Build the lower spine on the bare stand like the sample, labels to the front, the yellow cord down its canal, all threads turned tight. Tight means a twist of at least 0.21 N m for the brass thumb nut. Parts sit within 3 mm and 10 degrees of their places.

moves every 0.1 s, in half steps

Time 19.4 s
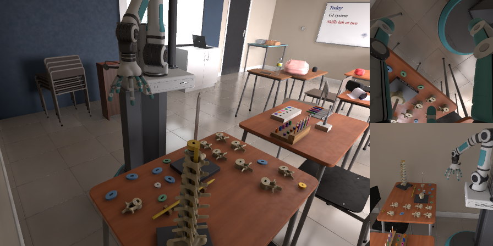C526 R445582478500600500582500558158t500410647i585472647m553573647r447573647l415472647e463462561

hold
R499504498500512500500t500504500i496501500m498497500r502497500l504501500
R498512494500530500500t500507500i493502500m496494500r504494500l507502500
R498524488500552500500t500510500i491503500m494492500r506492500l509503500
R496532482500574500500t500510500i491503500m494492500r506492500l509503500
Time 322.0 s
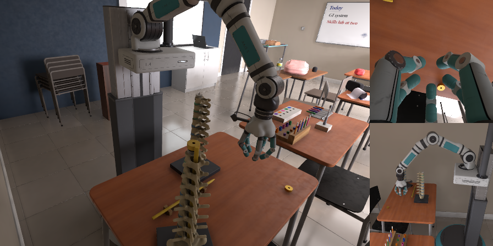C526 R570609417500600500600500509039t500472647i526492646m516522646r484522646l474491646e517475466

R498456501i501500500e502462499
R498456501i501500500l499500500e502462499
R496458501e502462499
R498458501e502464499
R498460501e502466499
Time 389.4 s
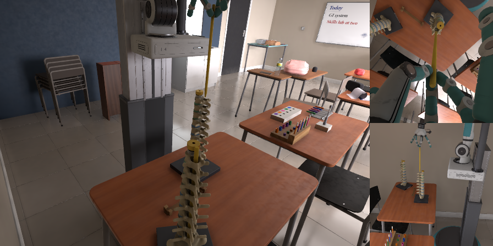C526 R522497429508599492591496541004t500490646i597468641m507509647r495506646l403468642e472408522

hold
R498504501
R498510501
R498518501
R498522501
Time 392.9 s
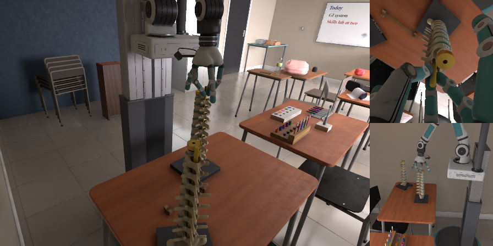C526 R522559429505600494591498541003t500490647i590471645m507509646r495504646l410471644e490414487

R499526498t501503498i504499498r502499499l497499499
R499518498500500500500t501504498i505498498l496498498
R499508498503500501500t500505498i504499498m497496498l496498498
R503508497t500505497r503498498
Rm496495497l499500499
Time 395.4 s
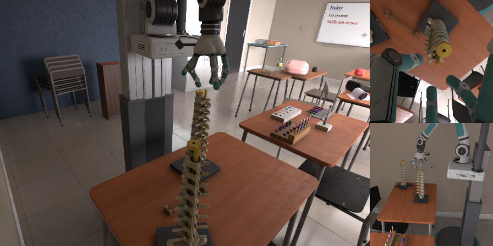C526 R522547429505600494591498541050t500467647i613463629m520527647r481527647l388464630e487412493

R495448504
R498472501
hold
hold
hold
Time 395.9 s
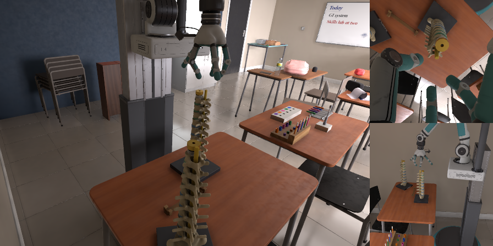C526 R522542429505600495591498541050t500467647i613463629m520527647r481527647l388464630e484410498

R497510503503500503500t500502500m499499500r501498500l499500499
R498522507506500504500t500506500m497496500r503496500
R501532508506500504500t500509500m495493500r505493500
R501536508506500504500t500506500m493491500l498499498
R498532507504500505500t500506500m497496500r503496500
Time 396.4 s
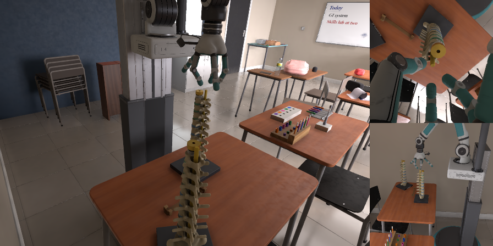C526 R522550431501600499591500541034t500475647i613463629m515520647r485521647l389464631e488412493

R498526505t500505500m497496500r503496500
R497524503t500504498i498501502m498498498r502497498l499500499
R496524501t500502500i500500501m499499500r501499500l499500499
R498522501502500499500m499499500r501499500
R498518501l498499498
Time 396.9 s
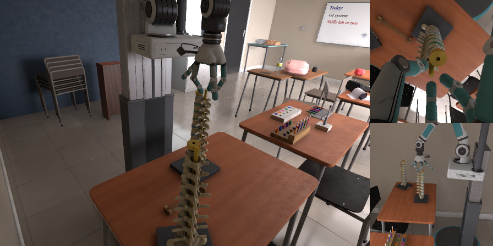C526 R522556431500600501591500541027t500479647i613463629m513518647r487518647l389464631e491414487

hold
hold
Rl499500499
Rt500504500m498497500r502497500
Rt500506500m497496500r503496500
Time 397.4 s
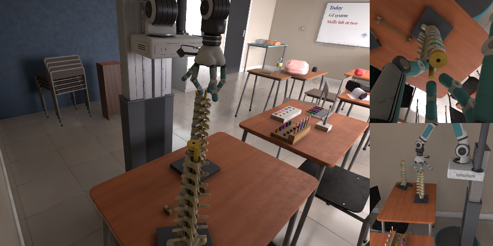C526 R522557431500600501591500541023t500481647i612464630m512516647r488516647l388464630e492415486

R498500501t500506500m497496500r503496500
Rt500506500m497496500r503496500
Rt500506500m497496500r503496500
Rt500506500m497496500r503496500
Rt500506500m497495500r503495500
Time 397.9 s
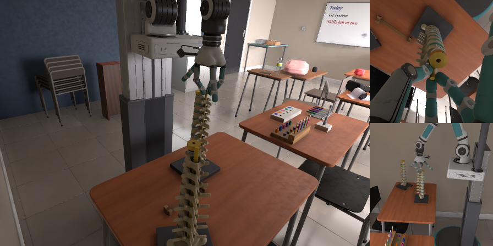C526 R522557431500600500591500541008t500490648i612464630m508511647r492511647l389464631e492415486

Rt500501499m497495499r504495499
Rm499499499r504495499
Rt500505498m498497498r502498499
Rt500510496i499500500m496496497r502497497l500499500
Rt500511496i496501503m495494497r503497497l504501503
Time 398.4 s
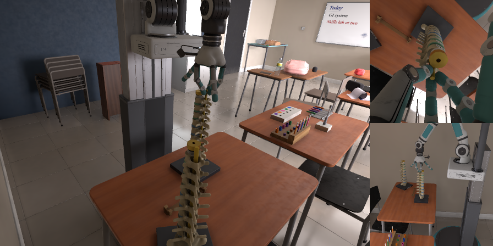C526 R522557431500600500591500541005t500491648i610464632m507510647r493508647l389464631e492415486

R497496499t500508496i495502504m496495497l505501504
R497494497i497501503m496494496l505502504
R497494492503500501500r503495497l506502505
R499496490506500504500i501500499l506502505
R499500490506500506500l506502504
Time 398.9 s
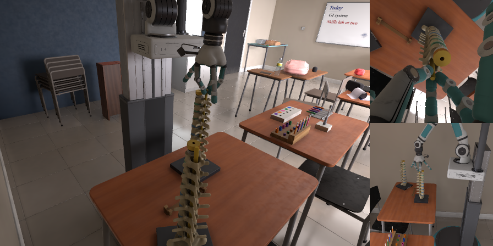C526 R522557430498600503591501541005t500491648i604466637m507510647r493509647l397466638e492415485

R499504496i498501501l502501502
R497506499i496501503m496493496l501500501
Rt500508495i494502504r503495497l502501501
R498500501t500509495i494502504m495493496l501500501
Rr504495496
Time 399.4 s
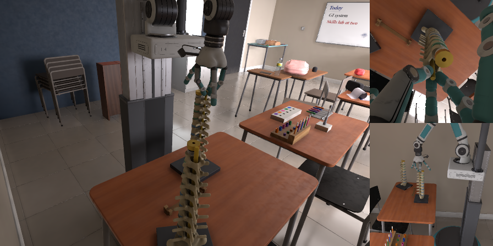C526 R522558429497600504591501541005t500491648i598468641m507510647r494508647l400467640e493416483

Ri496501502l503501502
Ri496501502l502501501
Rt500504498i499500501m497496498r502497499l501500500
Rt500499500i502499499m500499500r500500501l497499498
Rm500501500
Rm500501500r499501500
Rt500500499m501501499r499501499
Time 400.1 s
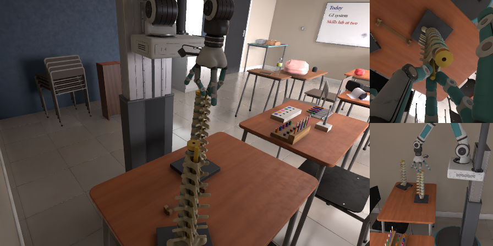C526 R522558429497600504591501541007t500490648i597468642m508511648r493509648l399467639e493416483

Rt500499499m501501499r499502499
Rt500495499i501500499m503504499r497504499
Rt500491499i508498494m504506499r495506500l494498495
Rt500489500i511497492m505508500r494508500l492497493
Rt500489500i512496491m506508500r493509500l491497493
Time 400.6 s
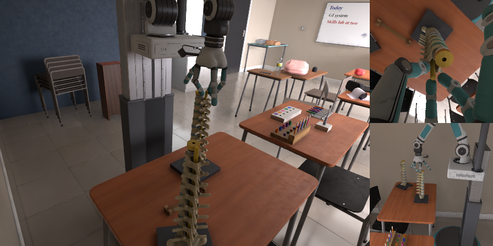C526 R522558429497600504591501541022t500481647i603467637m512516646r489515646l395466636e493416483

Rt500490500i509497493m506509500r493510500l493498494
Rt500490500i506498495m507509500r493510500l495499496
Rt500492500m505507500
Rm502503500
hold
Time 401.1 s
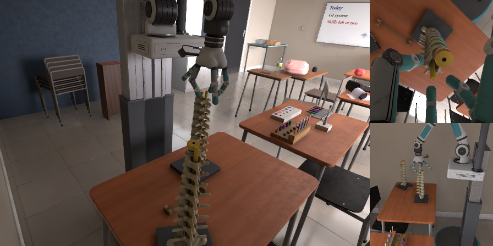C526 R522558429497600504591501541050t500467647i612464630m520527646r480527646l387464629e493416483

hold
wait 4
R498486501
R498466501
R498444501
R499426498
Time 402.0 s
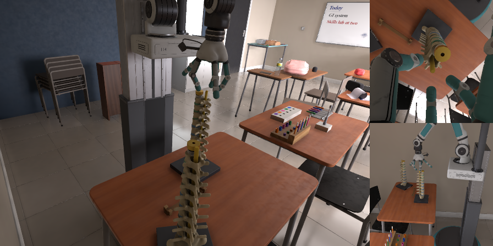C526 R522551429497600504591501541050t500467647i612464630m519527646r480527646l387464630e491414488

R501424497
R501436497
R499460498
R497482499
hold
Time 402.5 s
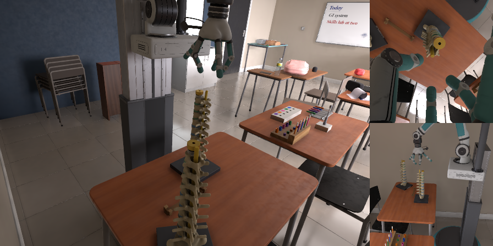C526 R523538429497600504591501541050t500467647i612464630m519527646r480527646l387464630e486411495

hold
R506496517
R515494537
R526490563
R534488579
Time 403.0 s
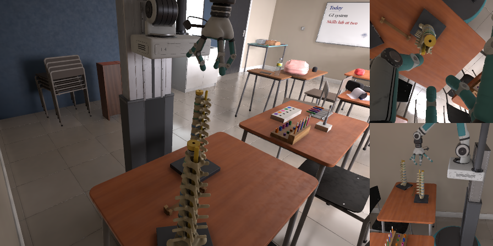C526 R526537436497600504591502541050t500467647i612464630m519527646r480527646l387464630e485410500

R537486589
R539488590
R539488588
R537488583
R526490565
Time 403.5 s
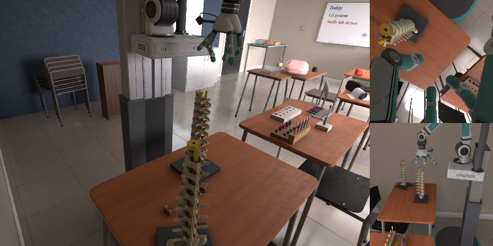C526 R537533459496600503591502541050t500467647i612464630m519527646r480527646l387464630e480408511

R517492543
R507496521
R502498506
hold
hold
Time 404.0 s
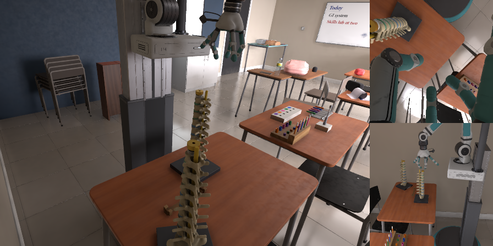C526 R540533465497600504591502541050t500467647i612464630m519527646r480527646l387464630e479408513

hold
hold
hold
hold
hold
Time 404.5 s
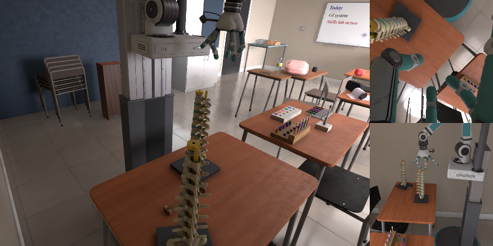C526 R540533465497600504591501541050t500467647i612464630m519527646r480527646l387464630e479408513

hold
hold
hold
hold
hold
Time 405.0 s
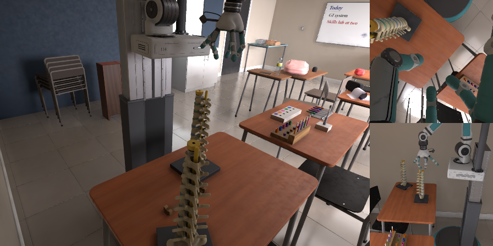C526 R540533465497600504591501541050t500467647i612464630m519527646r480527646l387464630e479408513

done
